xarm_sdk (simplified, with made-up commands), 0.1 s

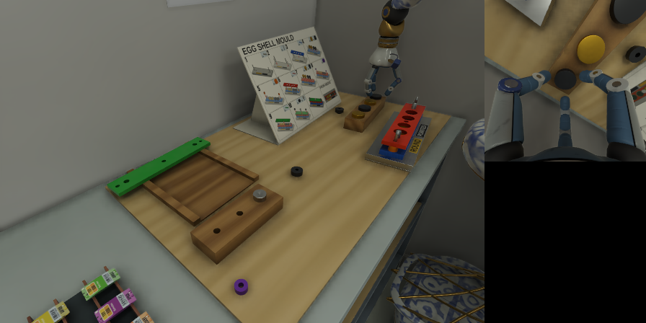R 530 -153 75, 0 0 -100, 98 20 0, 52, tips 0 -34 147, 29 17 146, -30 17 147. Base. Camera 204 861 425, 60 -58 -55, -72 -69 -5
arm.set_servo_cartesian([529.8, -153.1, 74.9, -179.8, 0.0, 101.7])
arm.set_gripper_position(310)
arm.move_thumb(0.0, -34.1, 146.6)
arm.move_index(29.2, 17.0, 146.5)
arm.move_middle(-29.5, 16.7, 146.8)
base.move(0.0, 0.0, 0.0)

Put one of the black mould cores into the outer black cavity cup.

arm.set_servo_cartesian([529.2, -152.3, 64.6, -179.9, 0.0, 101.7])
arm.set_gripper_position(314)
arm.move_thumb(0.0, -34.3, 146.7)
arm.move_index(29.5, 17.2, 146.5)
arm.move_middle(-30.1, 16.9, 146.7)
